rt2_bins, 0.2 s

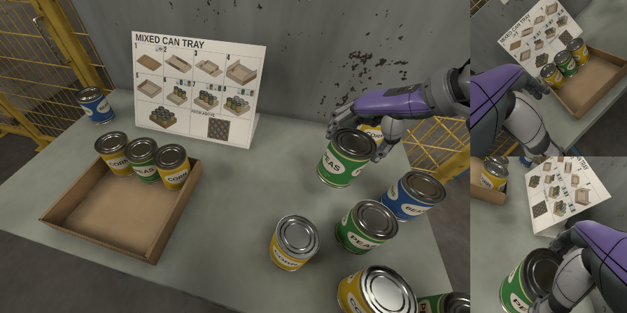R 358 -316 1055, 0 0 -100, 88 48 0, 75, tips 15 4 125, 24 93 125, 6 93 125, -10 42 57. L 333 440 1158, 0 0 -100, -71 70 0, 96, tips 15 10 124, 24 -104 125, 6 -105 126, -10 -40 66. Base. Head -14 50. Camera 144 -19 1350, 62 -16 -77, -24 -97 0

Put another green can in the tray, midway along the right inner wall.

0 132 157 153 128 128 128 96 128 128 128 128 128 128 128 128 128 128 128 128 128 128 128 128 128 128 0 128 128 128 128 128 128 128 128 128 128 128 128 128 128 128 128 128
